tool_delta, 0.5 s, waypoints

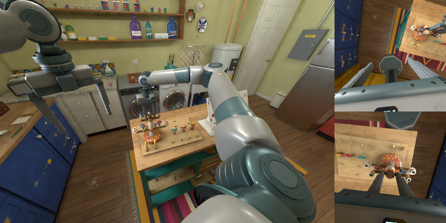R -113 470 583, 0 100 0, -95 0 -30, 44. L -272 247 292, 0 100 0, 73 0 68, 128. Camera 677, 0 59 81, 100 0 0

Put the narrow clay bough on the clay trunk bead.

R501500481500500500501 L500500500
